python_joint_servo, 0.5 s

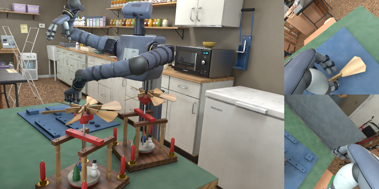R joints 115 56 -70 115 88 -102 57, 461 -228 412, 0 0 -100, 100 0 0, 96, tips 15 -12 123, 21 106 124, 4 106 125, -13 107 122, -28 104 102. L joints 84 17 -103 89 104 -43 -34, 469 -79 45, 0 0 -100, 10 99 0, 20, tips 15 -30 125, 24 -64 126, 7 -64 126, -10 -40 66, -21 -39 59. Torso joints 698. Base. Camera 1236 1057 466, -74 -63 -24, -66 75 5
right.servo_j([2.000, 0.976, -1.219, 2.000, 1.532, -1.777, 0.999])
right.gripper.move(0.096)
right.move_thumb(0.015, -0.012, 0.123)
right.move_index(0.021, 0.106, 0.124)
right.move_middle(0.004, 0.106, 0.125)
right.move_ring(-0.013, 0.107, 0.122)
right.move_little(-0.028, 0.104, 0.102)
left.servo_j([1.464, 0.299, -1.792, 1.552, 1.823, -0.742, -0.587])
left.gripper.move(0.020)
left.move_thumb(0.015, -0.030, 0.125)
left.move_index(0.024, -0.064, 0.126)
left.move_middle(0.007, -0.064, 0.126)
left.move_ring(-0.010, -0.040, 0.066)
left.move_little(-0.021, -0.039, 0.059)
torso.move(0.698)
base.move(0.000, 0.000, 0.000)

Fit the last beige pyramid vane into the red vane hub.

left.servo_j([1.448, 0.296, -1.796, 1.542, 1.814, -0.734, -0.596])
left.gripper.move(0.000)
left.move_thumb(0.015, -0.040, 0.125)
left.move_index(0.024, -0.051, 0.126)
left.move_middle(0.007, -0.053, 0.126)
left.move_little(-0.022, -0.039, 0.059)
